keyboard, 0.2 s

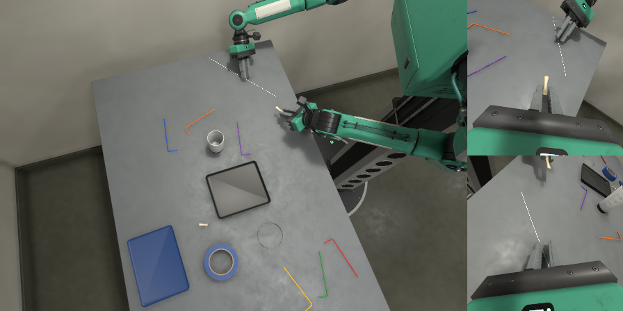R 77 1004 728, 16 68 -72, -65 -47 -60, 15. L 221 965 530, -52 67 53, 71 0 71, 11. Base. Camera 1029, 3 94 34, 100 -3 0

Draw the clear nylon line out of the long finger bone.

R> r6 w1 L> a28 r14 s36 q4 j1 x4
